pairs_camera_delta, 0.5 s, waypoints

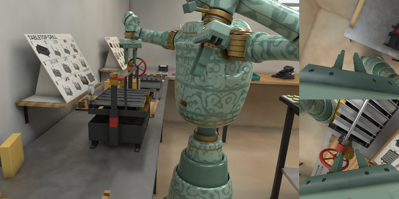R -102 -201 1298, -3 96 26, -80 13 -58, 38. L 120 -72 623, -36 93 10, -10 -14 99, 28. Base. Camera 484, 3 -96 -27

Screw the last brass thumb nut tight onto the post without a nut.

R: position x=+0 y=+0 z=+1 rotation rx=+1.5 ry=-52.3 rz=-14.1 | L: position x=+0 y=+0 z=+0 | base forward=+0 left=+0 turn_left=+0.0
